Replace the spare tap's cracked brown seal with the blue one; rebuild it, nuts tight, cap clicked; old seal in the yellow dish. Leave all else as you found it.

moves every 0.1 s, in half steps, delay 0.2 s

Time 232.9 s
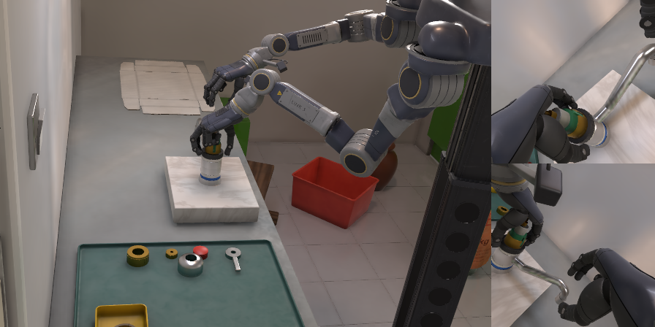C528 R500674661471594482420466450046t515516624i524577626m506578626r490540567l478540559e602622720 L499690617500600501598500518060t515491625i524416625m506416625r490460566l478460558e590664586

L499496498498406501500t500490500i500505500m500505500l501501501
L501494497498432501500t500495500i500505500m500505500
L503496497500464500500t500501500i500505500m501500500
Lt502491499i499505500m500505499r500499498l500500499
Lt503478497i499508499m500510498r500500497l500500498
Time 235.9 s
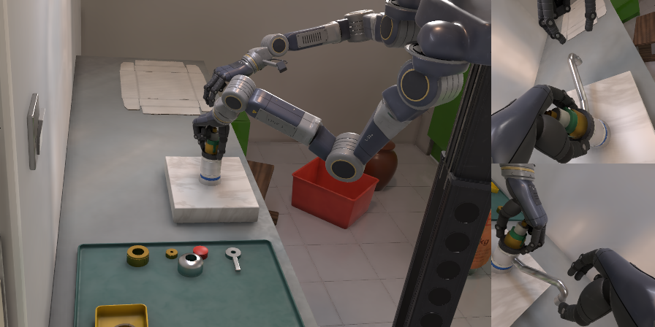C528 R500674661471594482420466450046t515516624i524577626m506578626r490540567l478540559e602622720 L498690617500600500558500418048t517485624i523421625m505422625r490457556l478458551e581665577

hold
Lt498482497i500510499m501509498
Lt500497500i500502500m500502500
Lt500501500i500499500m500499500
Lt500502500i500497500m500498500
Lt499503500i500497500m500497500
Lt499507500i500494500m500494500r500501501l500501501
Lt500505500i500496500m500494500r500501502l500501504
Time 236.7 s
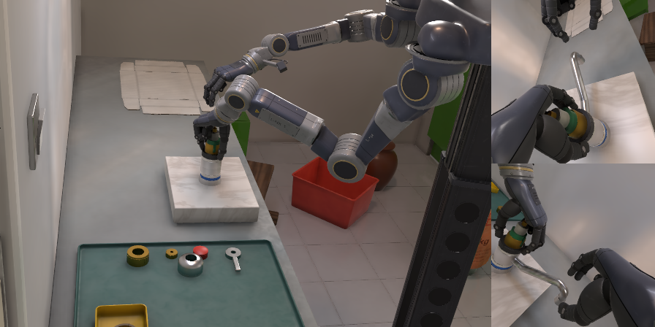C528 R500674661471594482420466450046t515516624i524577626m506578626r490540567l478540559e602622720 L499690617500600500560500420054t516487625i524418626m505419625r490457556l478458551e582666577

Lt500502500i500499500m501498500r500502506l500501503
Lr500501504l501501505
Lt500499500r500503504l501501504
L501490497r500502503l501501504
L501470497r500501503l500500502
